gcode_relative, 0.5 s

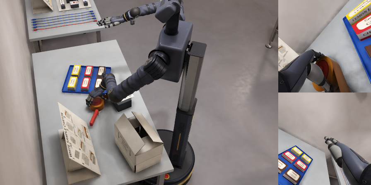R 540 -274 395, 37 17 -91, 83 38 41, 30, tips 56 104 74, 27 144 97, 5 154 102, -18 145 97, -40 123 85. L 521 112 39, -2 20 -98, -78 -62 -11, 96, tips 15 34 109, 21 -103 125, 4 -97 127, -13 -95 123, -27 -97 106. Base. Camera -227 1420 1648, 21 -67 -71, -95 -32 2

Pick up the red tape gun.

T1 G91 G1 X0.0 Y0.0 Z0.0 A0.0 B0.0 C0.0 S29.8
T2 G91 G1 X-1.5 Y37.0 Z0.0 A0.0 B0.1 C12.9 S96.0
T2 M100 (middle) 0.8 -1.3 -0.3
T2 M100 (ring) 0.1 -1.1 0.3
